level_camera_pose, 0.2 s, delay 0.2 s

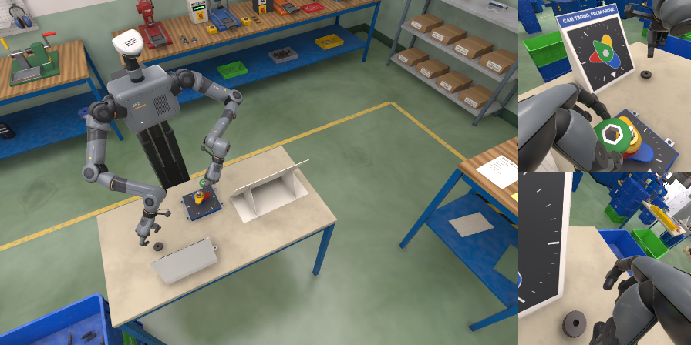R -575 1297 666, 0 100 1, -59 1 -80, 30, tips 17 15 108, 27 78 109, 6 44 75, -13 40 67. L -330 1241 958, -50 86 5, -9 -11 99, 30, tips 17 -15 124, 26 -79 125, 6 -45 64, -14 -43 56. Base. Camera 1415, -3 77 63, 100 4 0
R356824416500600501441501420030t500500500i500500500m500500500r500500500 L417810490450586505491489599030t500500500i500500500m500500500r500500500 B500500500

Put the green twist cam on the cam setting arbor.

L414811484453586519522490597015t504480497i498520496
